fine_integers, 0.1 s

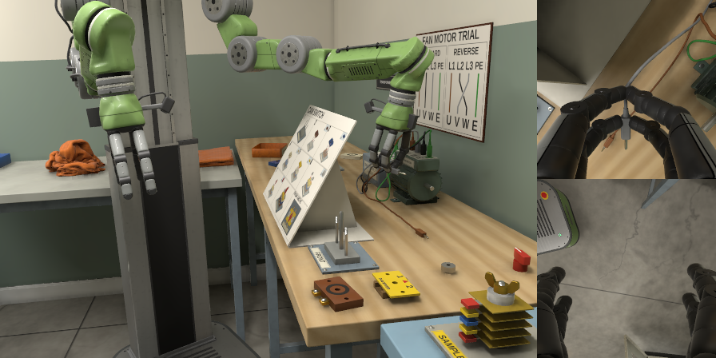R 554 -259 195, 8 6 -100, 98 -20 7, 126, tips 18 -74 147, 18 74 147, -18 74 147, -18 -74 147. L 568 342 137, -19 -11 -98, -18 98 -7, 0, tips 18 4 147, 18 -6 147, -18 -11 146, -18 10 145. Base. Camera 1324 -475 381, -82 52 -24, 55 84 -4
55400,-25912,19456,24190,19881,1545,12610,1842,-7386,14667,1842,7365,14673,-1842,7365,14673,-1842,-7368,14672,56782,34195,13713,2551,-29266,1324,0,1823,389,14749,1842,-598,14720,-1842,-1058,14560,-1842,1006,14524,0,0,0

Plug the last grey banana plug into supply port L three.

55436,-25898,19481,24178,19872,1563,12610,1842,-7381,14668,1842,7362,14674,-1842,7362,14674,-1842,-7362,14674,55322,33457,16545,6003,-28051,1829,0,1822,-3624,11406,1842,4495,9743,-1842,3886,10205,-1842,-3861,10281,-1,4,0
